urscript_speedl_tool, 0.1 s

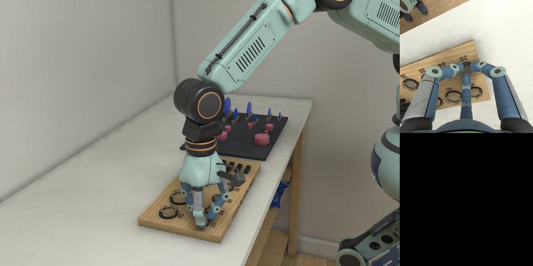R -10 466 684, 0 100 0, -95 0 -31, 16, tips 0 -15 147, 14 8 146, -15 9 146. Base. Camera 504, -2 38 93, 100 4 0

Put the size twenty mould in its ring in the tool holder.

speedl(in_tool([0.000, 0.000, 0.000, 0.00, 0.00, 0.00]), a=5)
rq_move(252)
set_thumb([0.000, -0.014, 0.005])
set_index([0.020, 0.000, 0.000])
set_middle([-0.020, 0.010, 0.000])
set_base([0.000, 0.000, 0.00])
